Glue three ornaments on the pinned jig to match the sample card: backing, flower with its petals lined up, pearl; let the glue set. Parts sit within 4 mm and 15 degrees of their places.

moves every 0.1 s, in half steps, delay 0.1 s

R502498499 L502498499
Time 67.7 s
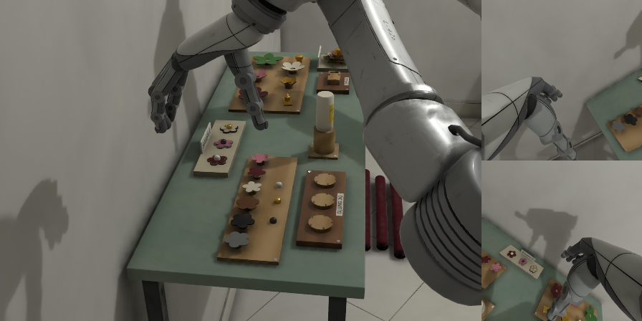C530 R517589560500600500401500512103t509490633i525612635m507613635r489613631e595582610 L488588428500600500599500487104t509510633i525388635m506387635r489387631e548578353

Li499500500m500502500
Li497500500m499521498r499511501
Li494500500m498547484r499545493
Li493500500m500557458r500563468
Lm501540455r501552444
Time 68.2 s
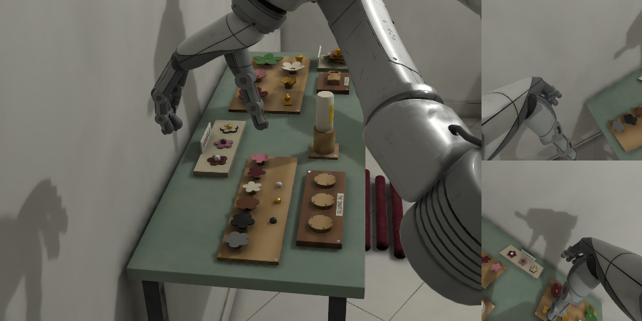C530 R517589560500600500401500512103t509490633i525612635m507613635r489613631e595582610 L488588428500600500599500487087t509510633i520388635m505425625r487420629e548578353

Lm502516469r502523451
Lm501504488
Lm500501493r500499492
Lt500498501i499501500m500500495
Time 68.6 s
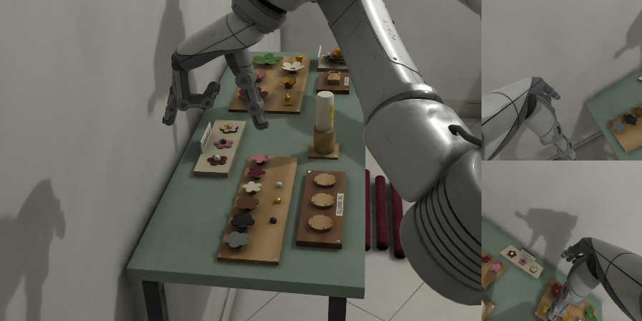C530 R517589560500600500401500512103t509490633i525612635m507613635r489613631e595582610 L488588428500600500599500487073t509510633i517389635m507453585r489457573e548578353

R506506491500496500500t501503501i500497501m500496500r500496500 L503508505500502500500t501494501i500504501
R514516479500492500500t501507501i500493501m500493500r500493500 L504522516502506501500t502491501i500506501
R525530461500486500500t502510500i500490500m500490500r500490500 L506542531502512499500t502490500i500507499
R533544447500482500500t502510500i500490499m500490500r500490500 L509558544504514499500i500504499
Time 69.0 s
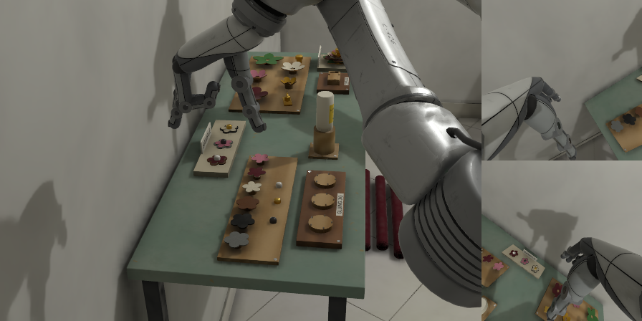C530 R518591558500600500400500509095t510496634i525606636m506607635r489607631e595583611 L488591431500600501599500485062t510503634i517398637m507453581r489456572e547581353

R540556436500480500500t501509500i500491499m500489500r500490500 L509574552504516499500i500503498
R544566427500480500500t501509500i500491500m500489500r500490500 L510584556504516499500t501498499i500505499
R545570425500480500500t502510500i500491500m500489500r500489500 L510590558504518499500t501495500i500508496
R544574427498478499500t502510500i500490500m500490500r500489500 L511590559504518499500t502491496i500510493
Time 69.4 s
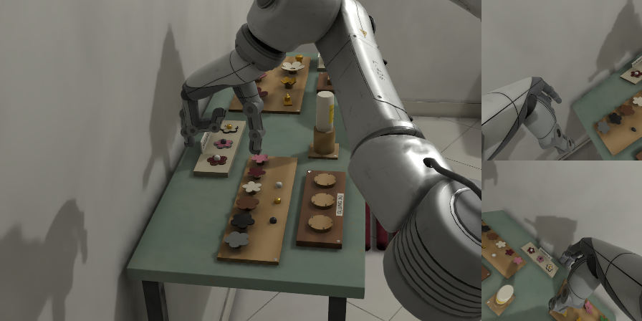C530 R528605543500600501400500493066t512509634i525592635m506591635r489592631e595589612 L490610443501600503596500472050t511496634i517407634m507453581r489456572e544591356

R541572432498478499500t501508500i500495500m500495500r500495500 L510592556505516497500t503490492i500509490
R534568443498478499500t501503500i500495500m500496500r500496500 L511594554505516497500t503490490i500509492
R526558457498480499500t500498500i500499500m500499500 L509596552506516500500t502491492i500504495
R517546474498484499500t500510498i500493499m500496499 L510596548506516500500t501497496i500504498e493564517
